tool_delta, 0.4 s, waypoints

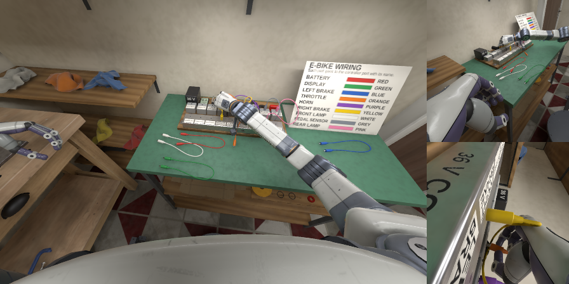R 54 462 629, 14 46 88, -95 -19 25, 1, tips 14 35 106, 18 56 109, 7 45 62, -10 43 55, -23 42 50. L -495 354 242, 50 84 -22, -61 15 -78, 24, tips 15 -28 124, 21 -66 125, 4 -66 125, -12 -67 122, -27 -69 109. Base. Camera 537, 0 79 61, 100 0 0

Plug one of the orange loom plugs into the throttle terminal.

R502500501500500500499t502515491i503484490m500500501r500500500l500500500 L500500500500500500499t500500500i500500499m500501500r500500500l500500500 B500500500
